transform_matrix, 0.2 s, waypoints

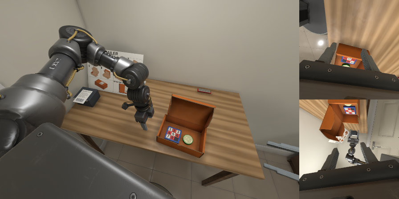R 392 -247 284, 16 88 -44, -94 0 -35, 60. L 409 193 120, 2 -17 -99, 99 14 0, 67. Base. Head 27 49. Camera 116 32 687, 58 30 -76, 45 -89 0
right matrix: 0.311 -0.937 0.161 0.392 -0.467 -0.003 0.884 -0.247 -0.828 -0.350 -0.438 0.284; gripper: 0.060
left matrix: -0.136 0.991 0.020 0.409 0.976 0.137 -0.171 0.193 -0.172 -0.004 -0.985 0.120; gripper: 0.067
base: 0.000 0.000 0.000
head: 0.469 0.861

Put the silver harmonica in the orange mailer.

right matrix: 0.310 -0.937 0.162 0.395 -0.471 -0.003 0.882 -0.244 -0.826 -0.350 -0.442 0.283
left matrix: -0.136 0.990 0.020 0.411 0.975 0.138 -0.173 0.195 -0.174 -0.004 -0.985 0.118
base: 0.049 0.005 0.190
